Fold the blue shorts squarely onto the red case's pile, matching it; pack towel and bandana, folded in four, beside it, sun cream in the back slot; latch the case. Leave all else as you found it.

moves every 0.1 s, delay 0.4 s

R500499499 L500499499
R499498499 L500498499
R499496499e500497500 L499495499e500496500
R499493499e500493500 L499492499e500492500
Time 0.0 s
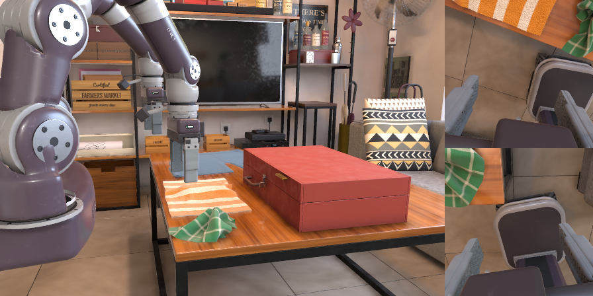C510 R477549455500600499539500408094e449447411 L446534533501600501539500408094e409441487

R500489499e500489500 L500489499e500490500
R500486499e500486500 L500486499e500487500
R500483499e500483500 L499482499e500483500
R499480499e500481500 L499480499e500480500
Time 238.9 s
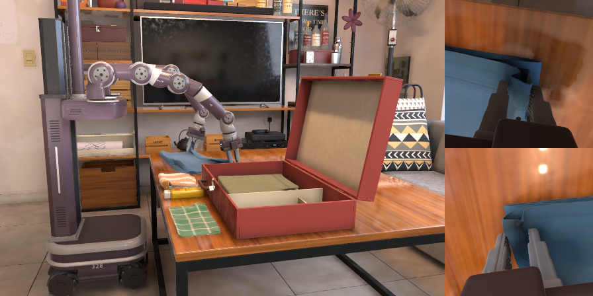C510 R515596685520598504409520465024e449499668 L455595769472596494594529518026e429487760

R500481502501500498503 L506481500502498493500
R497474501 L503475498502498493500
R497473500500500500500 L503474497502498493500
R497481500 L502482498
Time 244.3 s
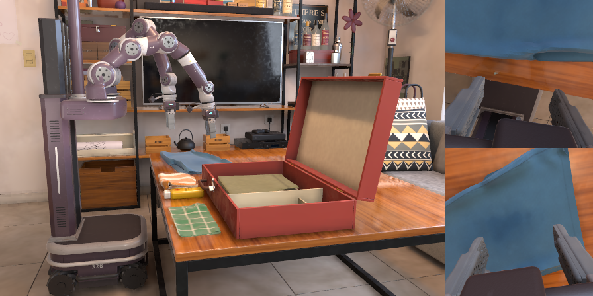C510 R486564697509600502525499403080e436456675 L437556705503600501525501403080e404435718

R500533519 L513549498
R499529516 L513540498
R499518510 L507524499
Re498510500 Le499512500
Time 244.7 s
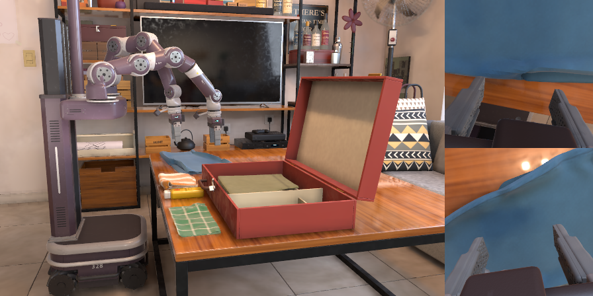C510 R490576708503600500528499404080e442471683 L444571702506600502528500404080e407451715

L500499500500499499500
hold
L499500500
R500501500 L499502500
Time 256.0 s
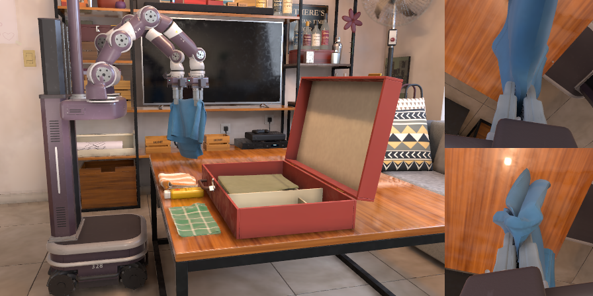C510 R470526694501600499421500439007e417430669 L443526728501600499421500439011e386429735

R485494496500514501500 L503494505501514500500
R485494495501513500500 L503495505500514500500
R486495495501512500500 L502495504500512500500
R491496497500508500500 L501496503500507500500
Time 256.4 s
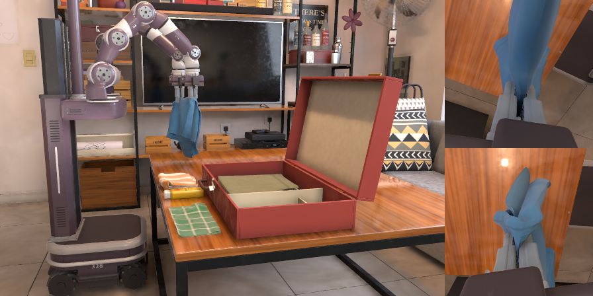C510 R463524692501600499410500457007e413426667 L445524730500600499410500456011e387429735

hold
hold
hold
L499499499
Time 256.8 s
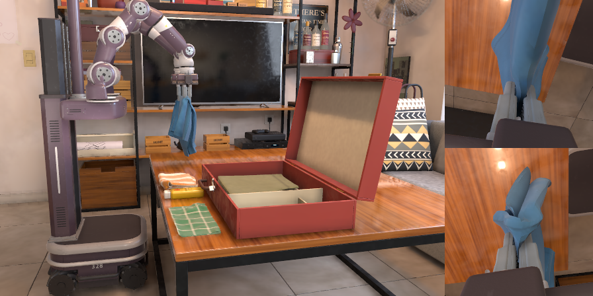C510 R457522690500600500403500476007e408423665 L447522732500600500403500476010e388428736

hold
L499499499
L499499499
L499499499
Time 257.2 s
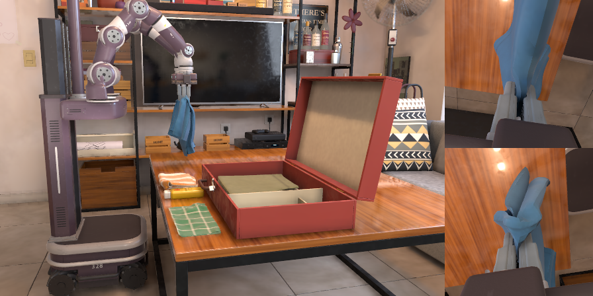C510 R457522690500600500402500478007e407423665 L447522733500600500403500478010e389428736

hold
hold
hold
hold
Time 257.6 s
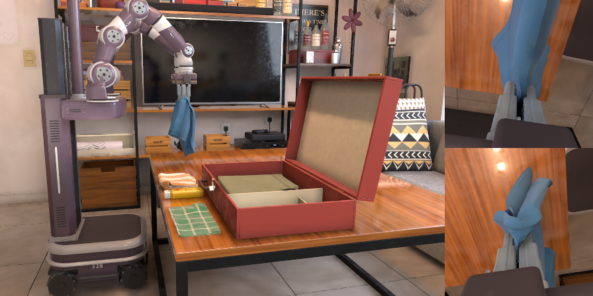C510 R457522690500600500402500478007e407423665 L447522732500600500403500478010e389428736

R499497500 L499497500
R499492500e501493500 L499492500e501493500
R499483500e502484500 L499484500e501484500
R499477500e501478500 L499477500e501478500
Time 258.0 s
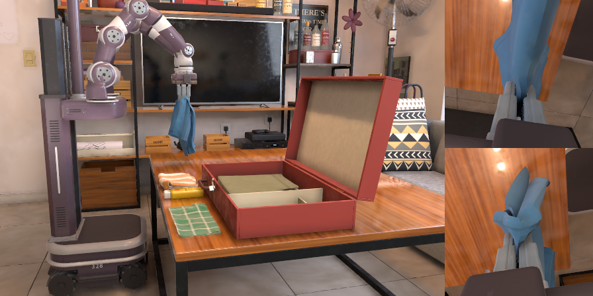C510 R457522690500600500402500478007e407423665 L447522732500600500403500478010e389428736

R499473499e500477499 L499473499e500476500
R499472499e499476499 L499472499e499476500
R499475500e500477500 L499475500e500477500
R499481500e503480501 L499481500e502479500
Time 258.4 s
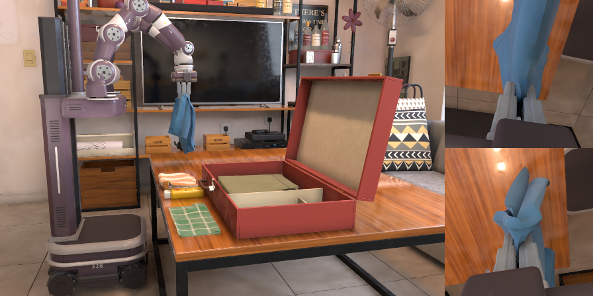C510 R457518690500600500402500478007e407419665 L447518732500600500403500478010e388424736

R499488500e503486501 L499489500e503486500
hold
hold
hold
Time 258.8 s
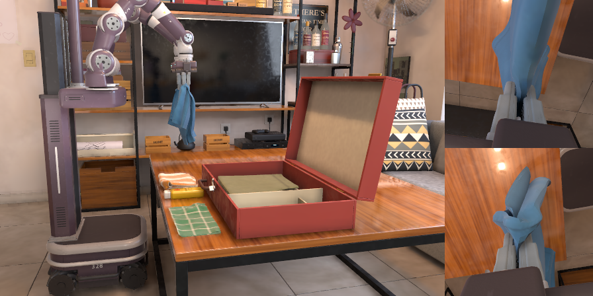C510 R457507690500600500402500478007e407409664 L447507732500600500403500478010e388414736

R499498500
hold
hold
hold
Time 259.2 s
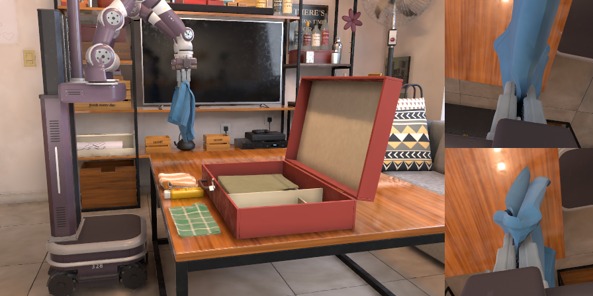C510 R457505690500600500402500478007e408405665 L447505732500600500403500478010e389410736

hold
hold
hold
hold
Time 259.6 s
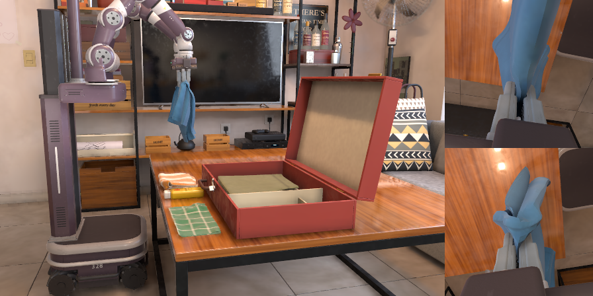C510 R457505690500600500402500478007e407405665 L447505732500600500403500478010e389410736

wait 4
B500496500
B500489500
B500482500
B500475501
L500498497501501500500 B500467501
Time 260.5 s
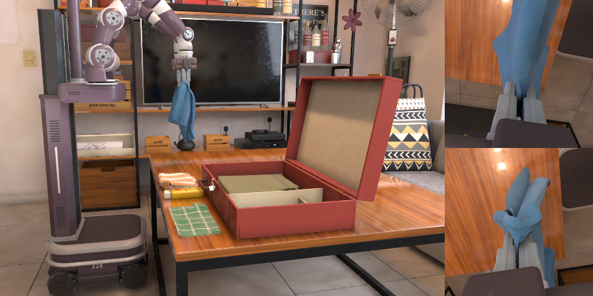C510 R457505690500600500402500478007e407405665 L447505732500600500403500478010e389410736

B500461501
B500455501
L499499499 B500449501
B500444501
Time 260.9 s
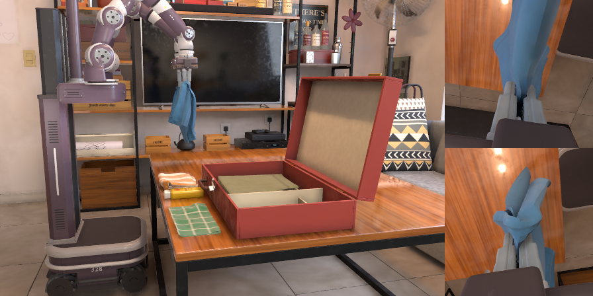C510 R458505682500600500403500478007e409405658 L449505724500600500403500477010e390410729

B500440501
B500436501
B500433501
B500431501
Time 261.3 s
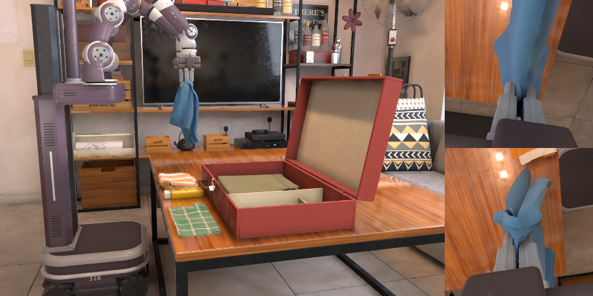C510 R463505662500600500403500477007e413405639 L453504704500600500402500478010e394410710

B501429502
B501429502
B500430501
B500431501
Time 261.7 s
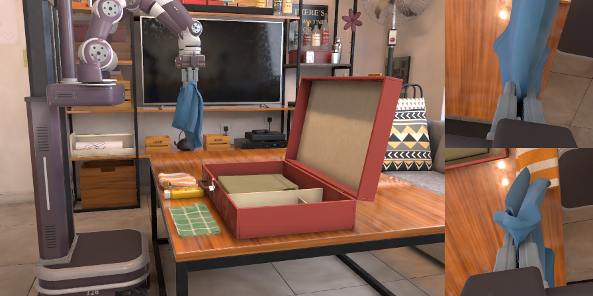C510 R470505630500600500403500477007e421405604 L460504672500600500403500478010e402410675

B500432501
B500435501
B500439501
B500443501
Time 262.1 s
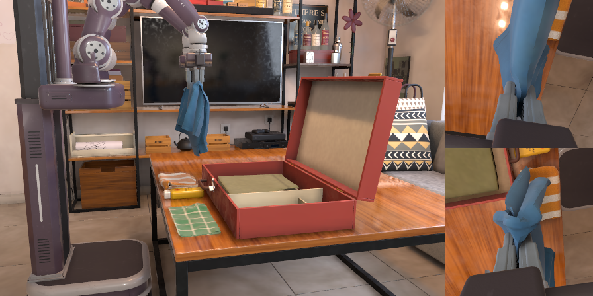C510 R477505604500600500403500477007e427405582 L467504646500600500403500477010e407410653

B500448501
B500454501
B500460501
B500466501
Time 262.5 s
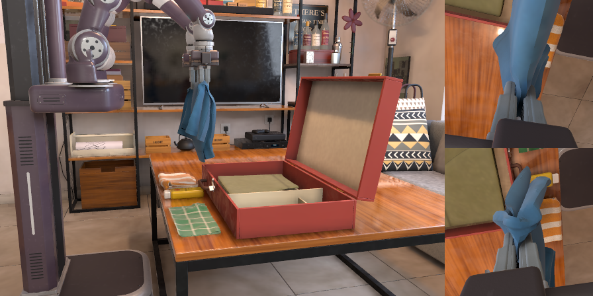C510 R483505577500600500403500476007e434405554 L473504619500600500403500477010e414410625

B500473501
B500481501
B500488500
hold
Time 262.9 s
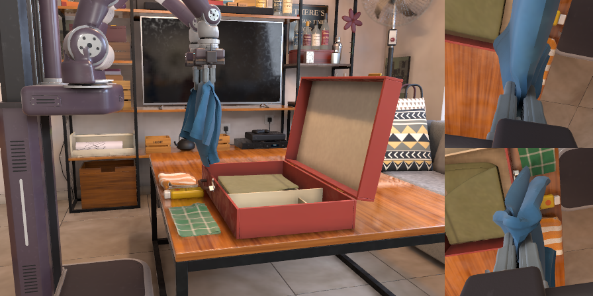C510 R488505558500600500403500476007e439405534 L477504600500600500403500477010e419410605

hold
hold
hold
hold
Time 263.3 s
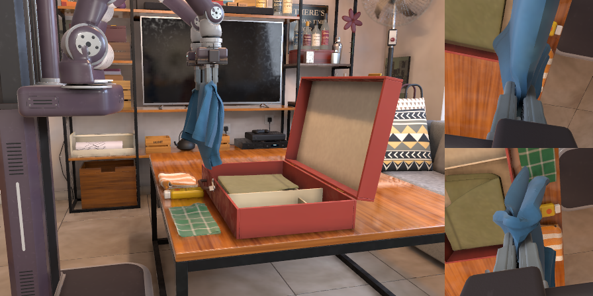C510 R490505551500600500403500476007e441405525 L479504593500600500403500476010e421410596

hold
hold
hold
hold
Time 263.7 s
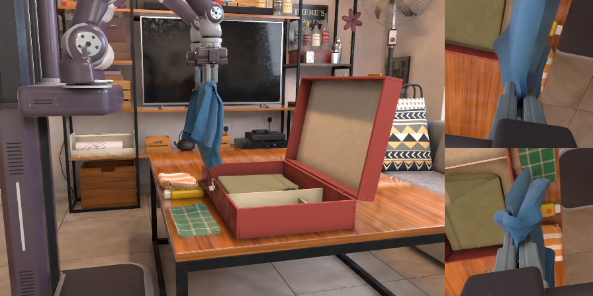C510 R489505551500600500403500476007e441405525 L479504593500600500403500476010e421410596

hold
hold
hold
hold
hold
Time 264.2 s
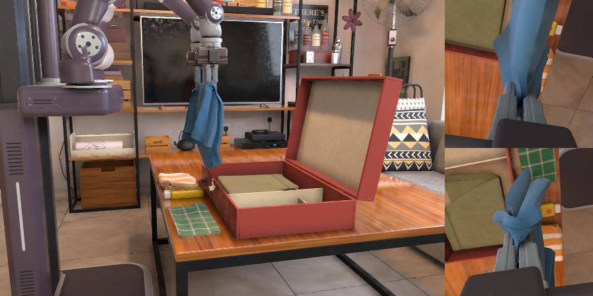C510 R489505551500600500403500476007e441405525 L479504593500600500403500476010e421410596

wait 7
R510499502501501498500 L511499502501500498500
R522499504501501495500 L523499505501501495500
R527499505501501495500 L528500506501501494500
R526499505501501495500 L528500506501501494500
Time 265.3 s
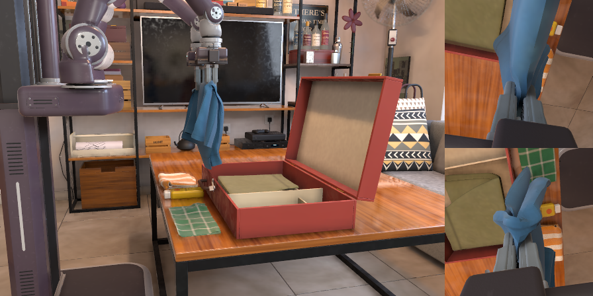C510 R489505551500600500403500476007e441405525 L479504593500600500403500476010e421410596

R525499505502501494500 L528499506502501494500
R525498505502501494500 L527498506502501494500
R526498505501501494500 L527499506501501494500
R526499505501502494500 L528499506501501494500
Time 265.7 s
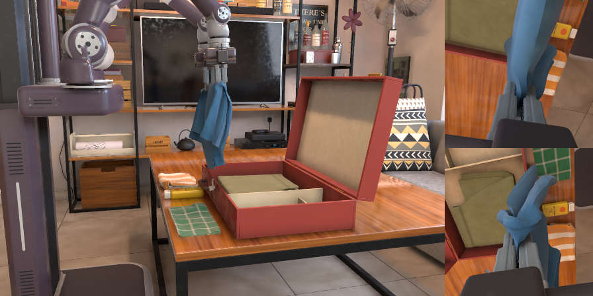C510 R499505553506600501403506477007e444407526 L489505595506600501403506477010e425412596

R526499505502502494500 L528499506502501493500
R526499505502501493500 L527500506502501493500
R525500505502501493500 L527501505501501493500
R526503505502501493500 L527503505501501493500
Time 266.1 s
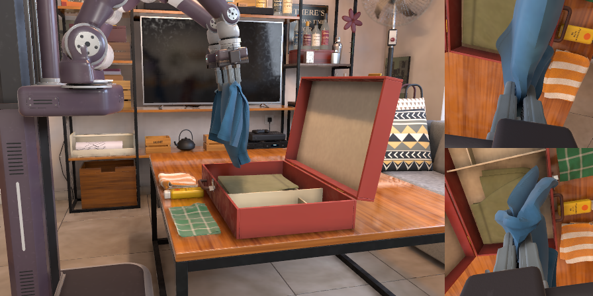C510 R511505555514599503403514479007e449411528 L501505598514599503403514479010e431416597

R526504505501500492500 L527504506502501493500
R526504506501500492500 L528504506502500492500
R526504506502501492500 L528504505502500492500
R526504505502501492500 L527505505502501492500
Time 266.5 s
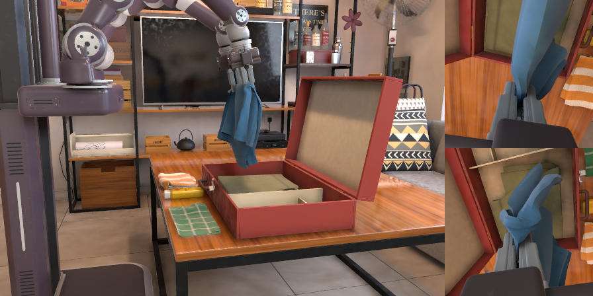C510 R523505557523597505404523481007e454415529 L514505600523597504405523481010e437421598

R526504505502500493500 L527505506501501492500
R525504505501500493500 L526504506501500492500
R521506505501501494500 L522505504501500494500
R516507504501501496500 L517507503501500496500
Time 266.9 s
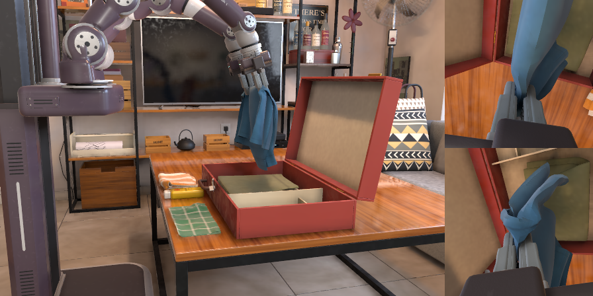C510 R535508560533594506407533483007e459420531 L527508602532594506407533482010e443427598

R514508503501500496500 L514508503501500497500
R514508503 L514508503501500497500
R514508503501500497500 L514508504501500497500
R514508504501500497500 L514509504500500497500
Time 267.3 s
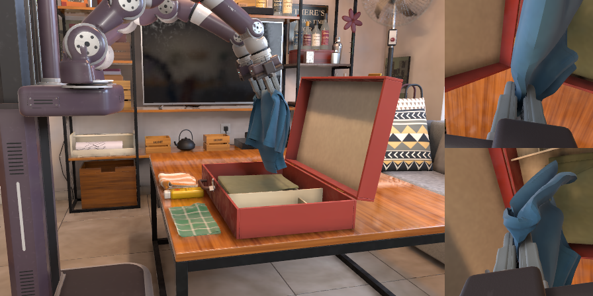C510 R545511562540591507410541484007e464427533 L537511604540591507410541483010e448433599

R514508504501500497500 L514509503500500497500
R513508503501500497500 L513507503501500497500
R507504501 L507504502
R501500500
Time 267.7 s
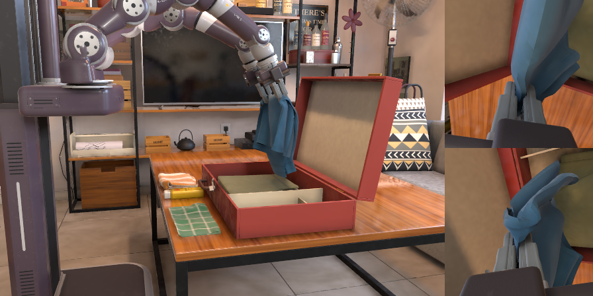C510 R552515563543590508412544484007e469433534 L544515606543590508412544484010e453440599

R498498500500500499500
hold
hold
hold
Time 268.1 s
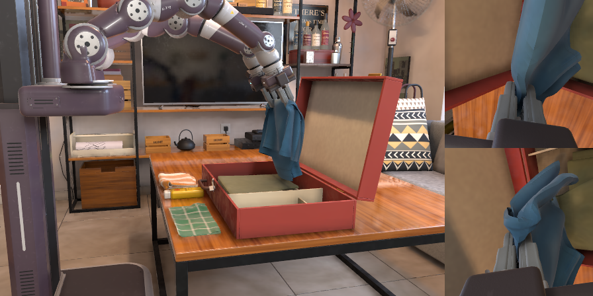C510 R557518564546589508413546484007e472439535 L549519607546589509413547484010e456446600

hold
R499498499
R498498499
R498498499
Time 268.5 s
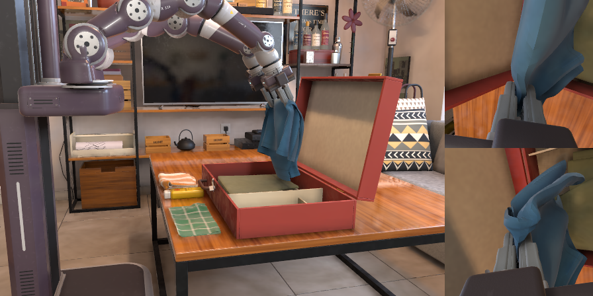C510 R557518564546588508413547484007e472439535 L549518607546588509413547484010e456446600

hold
hold
hold
hold
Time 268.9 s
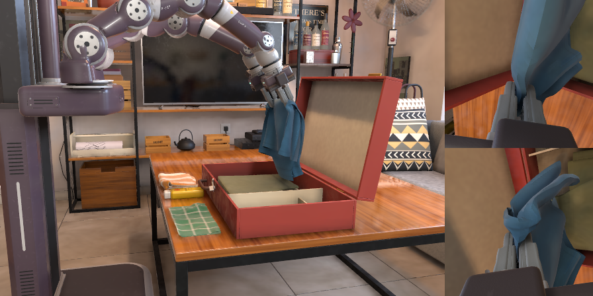C510 R557518564546588508413547484007e472438535 L549518607546588509413547484010e456446600

hold
hold
hold
hold
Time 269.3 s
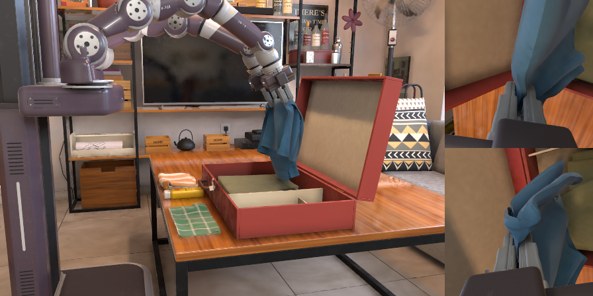C510 R557518564546588508413547484007e472438535 L549518607546588509413547484010e456446600

hold
hold
hold
hold
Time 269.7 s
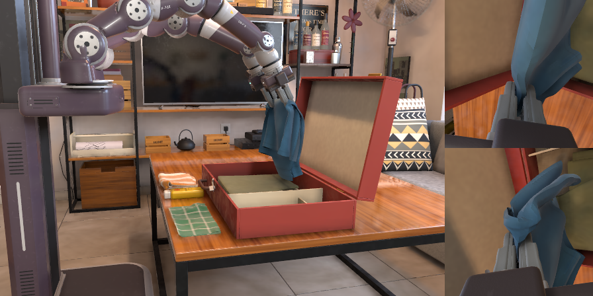C510 R557518564546588508413547484007e472438535 L549518607546588509413547484010e456446600

hold
hold
hold
hold
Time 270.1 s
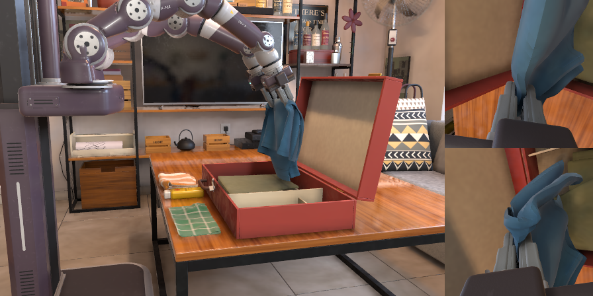C510 R557518564546588508413547484007e472438535 L549518607546588509413547484010e456446600

hold
hold
hold
hold
